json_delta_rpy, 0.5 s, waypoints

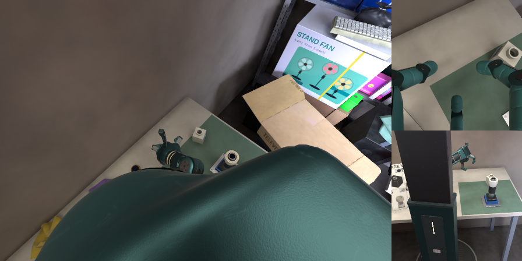R 387 -132 181, 54 -24 -81, -67 -71 -23, 64, tips 0 -40 153, 35 20 152, -35 20 152. Base. Camera 80 -39 915, 37 -28 -89, -61 -79 0

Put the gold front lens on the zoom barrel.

{"arm": {"position": {"x": 58.4, "y": 109.2, "z": -66.3}, "rotation": {"roll": 6.8, "pitch": 20.0, "yaw": 29.5}, "thumb": {"thumb_x": 0.0, "thumb_y": 0.5, "thumb_z": -0.5}, "index": {"index_x": 0.5, "index_y": -0.3, "index_z": 0.0}, "middle": {"middle_x": 0.1, "middle_y": -0.3, "middle_z": 0.1}}}
